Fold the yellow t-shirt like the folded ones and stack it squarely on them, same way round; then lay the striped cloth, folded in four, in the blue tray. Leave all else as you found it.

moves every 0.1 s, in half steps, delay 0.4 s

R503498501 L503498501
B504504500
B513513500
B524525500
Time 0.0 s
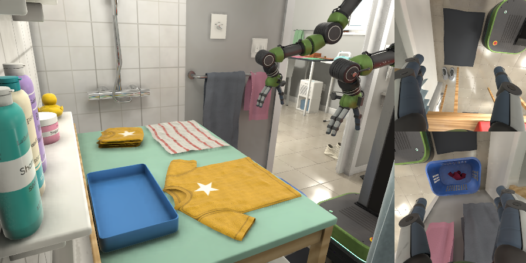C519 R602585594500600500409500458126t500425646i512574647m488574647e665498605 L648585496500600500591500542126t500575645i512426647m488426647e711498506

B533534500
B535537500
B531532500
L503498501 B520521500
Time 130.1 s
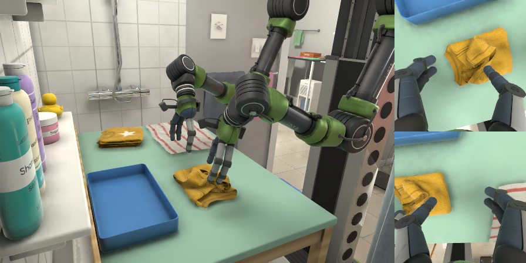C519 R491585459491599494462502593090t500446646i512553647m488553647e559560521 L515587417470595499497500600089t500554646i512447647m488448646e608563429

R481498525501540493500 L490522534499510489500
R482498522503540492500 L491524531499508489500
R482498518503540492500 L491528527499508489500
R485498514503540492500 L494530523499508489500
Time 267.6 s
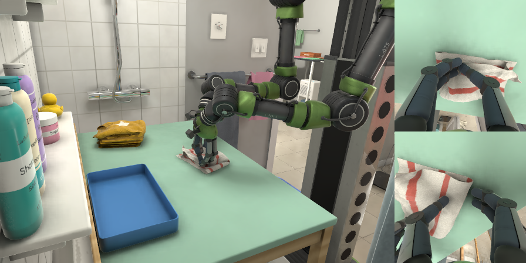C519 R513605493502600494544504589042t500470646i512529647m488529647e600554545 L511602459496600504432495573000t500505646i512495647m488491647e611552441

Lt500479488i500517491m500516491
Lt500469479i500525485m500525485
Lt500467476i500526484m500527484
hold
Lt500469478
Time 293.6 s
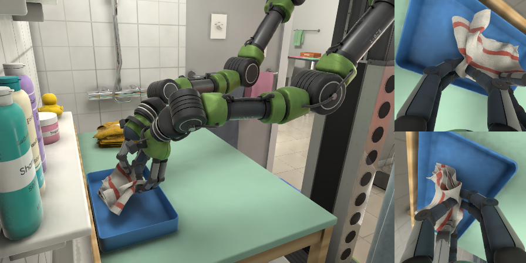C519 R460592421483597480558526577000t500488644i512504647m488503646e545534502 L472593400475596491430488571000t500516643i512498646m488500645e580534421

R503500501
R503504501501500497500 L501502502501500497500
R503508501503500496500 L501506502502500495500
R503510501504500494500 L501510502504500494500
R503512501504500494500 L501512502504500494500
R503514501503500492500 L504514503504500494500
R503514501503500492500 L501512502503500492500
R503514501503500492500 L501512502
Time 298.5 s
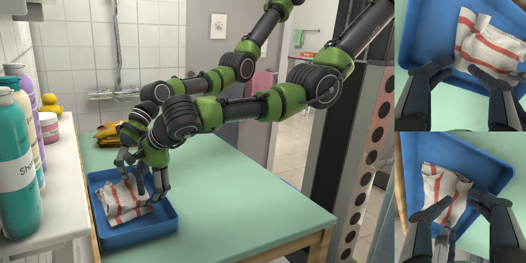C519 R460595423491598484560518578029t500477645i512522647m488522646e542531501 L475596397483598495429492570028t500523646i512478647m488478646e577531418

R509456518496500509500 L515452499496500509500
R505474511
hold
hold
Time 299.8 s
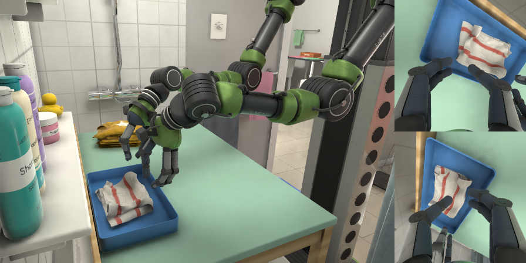C519 R461584427482596480557527577029t500477645i512522647m488522646e549538507 L478584396474596490430488571028t500523646i512478647m488478646e586538421

Re493542495 Le491540496
Re492546493 Le489544496
Re490548494 Le488546495
Re489548492 Le487548496
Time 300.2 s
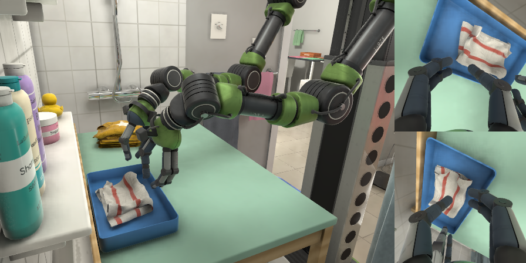C519 R461584427482596480557527577029t500477645i512522647m488522646e549543507 L478584396474596490430488571028t500523646i512478647m488478646e585542420

Re489548492 Le486548494
Re488548490 Le486546494
Re488544490 Le486544494
Re488540490 L504498503e486540494
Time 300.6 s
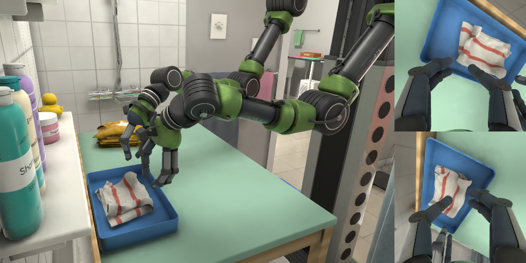C519 R461584427482596480557527577029t500477645i512522647m488522646e548550506 L478584396474596490430488571028t500523646i512478647m488478646e584550420

Re489536492 Le486534494
Re489530492 Le488530495
R501500502e492524493 L501500502e488524495
Re493518495 Le491516496
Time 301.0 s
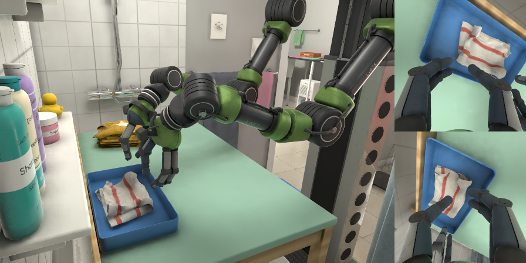C519 R461583427482596480557527577029t500477645i512522647m488522646e546558505 L478584396474596490430488571028t500523646i512478647m488478646e582557419

hold
hold
R503498501
hold
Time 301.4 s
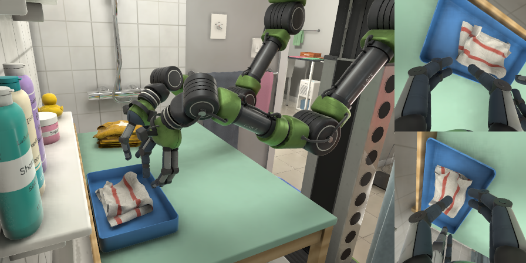C519 R461583427482596480557527577029t500477645i512522647m488522646e545562504 L478584396474596490430488571028t500523646i512478647m488478646e581562419

hold
R497500499499496498500t500505500i500495500m500495500 L483500502500506500500t500495500i500505500m500504500
R493502495499492498500 L466502504501510497500
R488504495498486496500t500505500i500495500 L451502505501512497500t500495500i500505500m500504500
R487506493500484496500t500505500i500494500m500495500 L446506505500514496500t500495500i500505500m500504500
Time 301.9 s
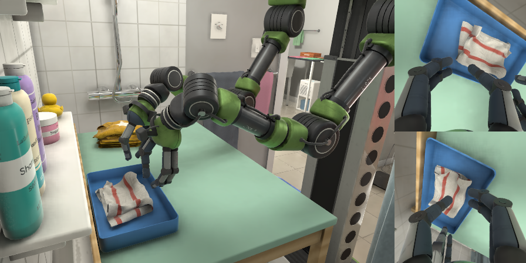C519 R461583427482596480557527577029t500477645i512522647m488522646e545563504 L478584396474596490430488571028t500523646i512478647m488478646e581562419

R490510494499484494500t500505500i500495500m500495500 L447508507500514496500t500495500i500505500m500504500
R492512493499484494500t500505500i500495500m500495500 L451510505501514497500t500495500i500505500m500504500
R493514495499484494500t500505500i500494500m500495500 L455512505501514497500t500495500i500505500m500504500
R493516495500484496500t500504500m500495500 L460514505501514497500t500496500i500505500m500504500
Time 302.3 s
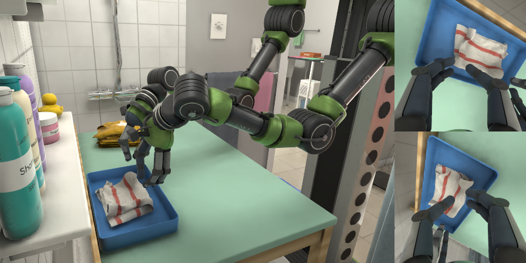C519 R460584426485596478553526580018t500482645i512517647m488517646e543561503 L472585396475597492434489574018t500518646i512483647m488482646e575557417

R496520496500484496500t500507497i500494498m500494498 L464516505501514497500i500503500m500504500
R496522497498486496500t500501500i500499500m500498500 L469518505501512497500t500498499i500502499m500501500
R498526496498490496500 L474524502501510497500t500493497i500505498m500505498
R501532497 L477530503t500499500i500501500m500502500
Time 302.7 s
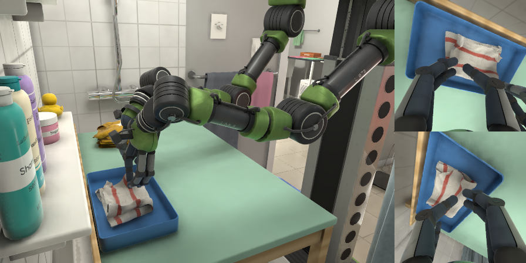C519 R458587425490597477547525585006t500488645i512511647m488512647e540559503 L464587397477597494440490579007t500512646i512489647m488487646e568550415

R502542499 L481540503t500501501
R502550499 L484548504i500498501
R502560499 L486556503
R502560499 L488558504
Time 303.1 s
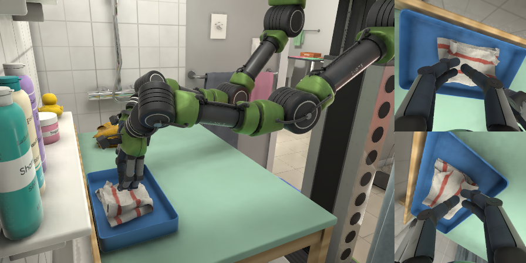C519 R458591424493597476542524587003t500490645i512509647m488510646e538558503 L459591397478597496444491583000t500507644i512493646m488490645e563543414

R503546501 L494544501
R503526501 L499526503
hold
R503502501
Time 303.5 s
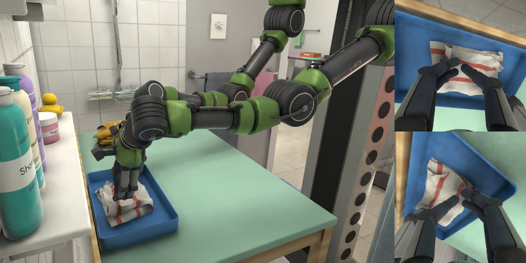C519 R458599423494597476542524587003t500489645i512509647m488510647e539558503 L456599397478598497445490583002t500510646i512491647m488490646e560538414

hold
hold
hold
hold
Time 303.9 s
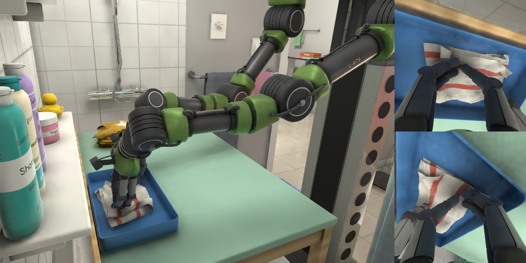C519 R458603423493597476542524587003t500489645i512509647m488510647e539559503 L456602398478597496445490583002t500510646i512491647m488490646e559536413

R500498500m500499500
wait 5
R502500499
hold
hold
R501500502
R501500502
hold
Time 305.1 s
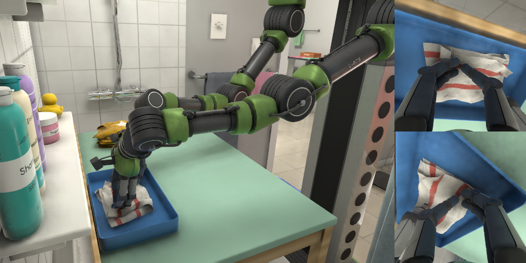C519 R458603423493597476542524587003t500489645i512509647m488509647e539558503 L456602398478597496445490583002t500510646i512491647m488490646e559536413

R503500501
Rm500501500
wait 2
Ri500500499 L506498495
L508498489
R501502502 L512500483
L513500482
Ri500500501 L514500479
R503498501m500501501 L513500478
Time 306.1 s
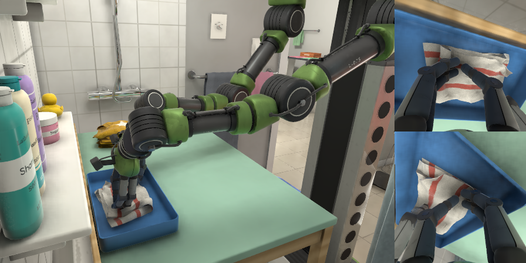C519 R458603423493597476542524587003t500489645i512509646m488509646e539558503 L456603397478597496445490583002t500510646i512491647m488490646e559536413

Ri500501501 L512498476
R502500499 L512498476
L514498475
L516498474
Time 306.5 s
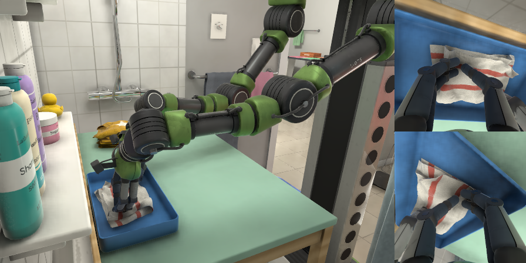C519 R458604423493597476542524587003t500489645i512509646m488509646e539558503 L457603394478597497445490583002t500510646i512491647m488490646e560537412

L517498471
L517498471
L512498478
L508498489
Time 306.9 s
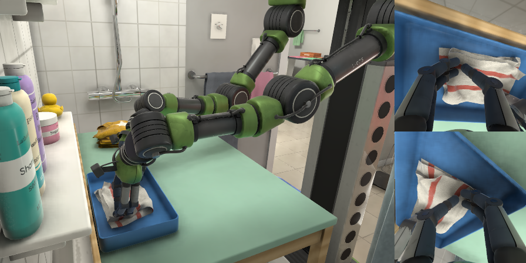C519 R457603423493597476542524587003t500489645i512509646m488509647e539558503 L459603390478597497445490583002t500510646i512491647m488491646e561536409

hold
hold
Ri500502501
hold
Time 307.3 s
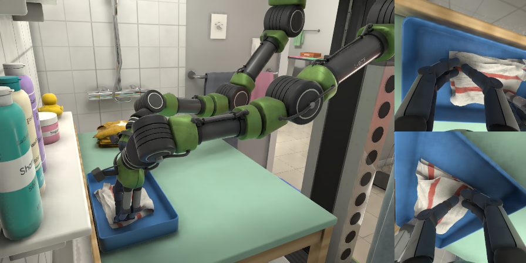C519 R458604423493597476542524587003t500489645i512509646m488509647e539558503 L460603386478597497445490583002t500510646i512491647m488491646e561536407

hold
L503500501
L503502501
L503504501
L504504503
L502504504
hold
